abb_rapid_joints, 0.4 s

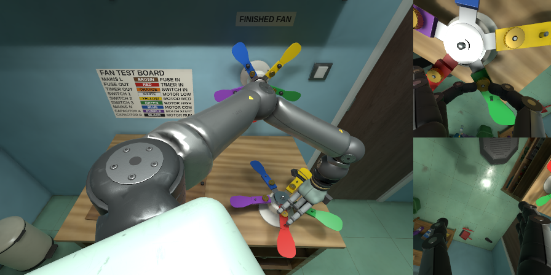R joints -37 143 47 102 -76 38 54, 522 -272 453, 0 0 -100, 0 100 0, 126, tips 0 -75 145, 23 74 147, 0 74 147, -23 74 147. L joints 87 31 -111 79 -69 4 -38, 568 215 116, -6 0 -100, 100 4 -6, 17, tips 0 19 130, 23 -102 130, 0 -16 130, -23 -103 128. Torso joints 870. Base. Head 64 42. Camera 93 73 783, 32 66 -67, 90 -44 0
T_ROB_R: MoveAbsJ [-37.4,143.3,47.4,101.8,-76.0,37.5,54.2], vmax, fine, tool0;
T_ROB_R: g_MoveTo 126.1;
T_ROB_R: Set_thumb [0.0,-75.3,145.1];
T_ROB_R: Set_index [23.0,73.6,146.7];
T_ROB_R: Set_middle [0.0,73.6,146.7];
T_ROB_R: Set_ring [-23.0,73.6,146.7];
T_ROB_L: MoveAbsJ [86.7,30.6,-110.9,78.9,-69.2,3.9,-38.4], vmax, fine, tool0;
T_ROB_L: g_MoveTo 17.4;
T_ROB_L: Set_thumb [0.0,19.4,129.5];
T_ROB_L: Set_index [23.0,-102.0,129.7];
T_ROB_L: Set_middle [0.0,-15.7,129.7];
T_ROB_L: Set_ring [-23.0,-103.3,128.5];
Set_torso [870.3];
Set_base [0.0,0.0,0.0];
Set_head [63.8,42.3];

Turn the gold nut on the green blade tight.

T_ROB_R: MoveAbsJ [-37.7,143.3,47.4,101.9,-75.8,37.3,54.4], vmax, fine, tool0;
T_ROB_L: MoveAbsJ [91.8,27.1,-121.1,81.0,-64.2,5.8,-82.8], vmax, fine, tool0;
T_ROB_L: g_MoveTo 1.4;
T_ROB_L: Set_thumb [0.0,-0.2,116.3];
T_ROB_L: Set_index [23.0,-104.6,127.1];
T_ROB_L: Set_middle [0.0,12.6,109.7];
T_ROB_L: Set_ring [-23.0,-103.8,128.4];
Set_torso [872.4];
Set_base [0.0,0.1,0.0];
